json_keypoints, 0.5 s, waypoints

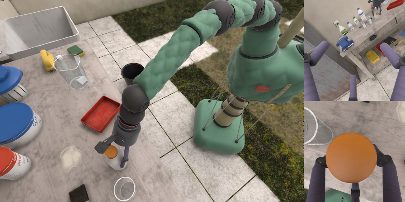R 698 -650 67, 44 -20 -88, 4 -97 24, 69. L 501 94 233, 53 -84 -7, -84 -52 -13, 102. Camera 806 -504 604, -55 -14 -82, -24 97 0
{"right": {"points": [644.8, -626.4, 172.1, 696.0, -607.1, 56.4, 699.3, -693.5, 77.6]}, "left": {"points": [436.9, 194.8, 241.7, 449.4, 61.8, 224.9, 552.3, 125.5, 241.0]}}

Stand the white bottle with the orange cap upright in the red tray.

{"right": {"points": [632.1, -636.5, 222.2, 683.6, -623.0, 107.3, 684.5, -701.6, 127.0]}, "left": {"points": [437.0, 194.7, 241.5, 449.6, 61.7, 224.9, 552.4, 125.3, 241.0]}}
